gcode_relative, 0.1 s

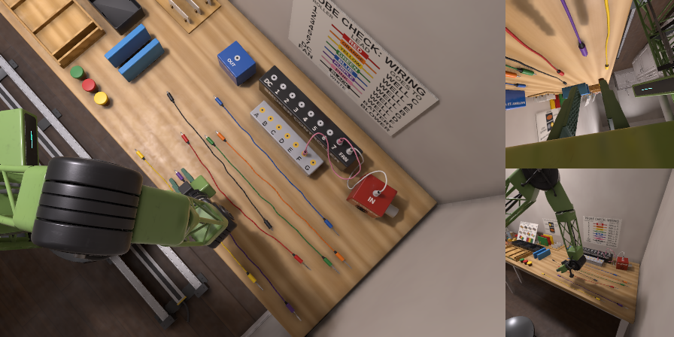R 597 -24 83, -45 68 -58, -84 -55 0, 34. Camera 826 -223 1188, -1 17 -99, 99 -14 -3

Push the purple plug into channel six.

G91 G1 X0.2 Y-0.6 Z-6.9 A0.2 B-0.3 C0.0 S33.7
